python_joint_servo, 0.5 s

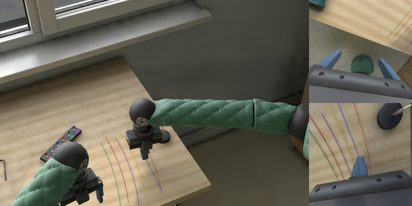R joints 81 31 -86 84 -98 88 -112, 885 -105 798, 0 0 -100, -25 -97 0, 0. L joints 88 50 -80 114 91 -98 64, 704 208 957, 0 0 -100, 0 -100 0, 110. Torso joints 562. Camera -101 458 2152, 61 -37 -70, -53 -85 -1
right.servo_j([1.409, 0.534, -1.505, 1.471, -1.714, 1.535, -1.950])
right.gripper.move(0.000)
left.servo_j([1.527, 0.878, -1.394, 1.998, 1.596, -1.710, 1.120])
left.gripper.move(0.110)
torso.move(0.562)

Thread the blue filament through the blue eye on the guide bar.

right.servo_j([1.431, 0.518, -1.494, 1.464, -1.698, 1.561, -1.944])
